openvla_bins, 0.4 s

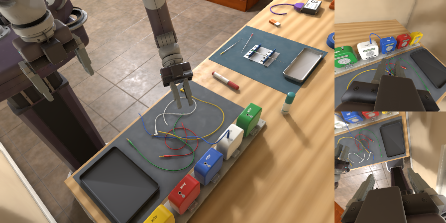R -222 -69 532, 11 63 77, -72 59 -37, 94. L 55 -26 743, 26 95 -17, -96 26 -5, 26. Camera 720, -12 -63 -77

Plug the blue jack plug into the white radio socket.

129 128 128 128 128 128 255 82 142 160 219 99 131 70
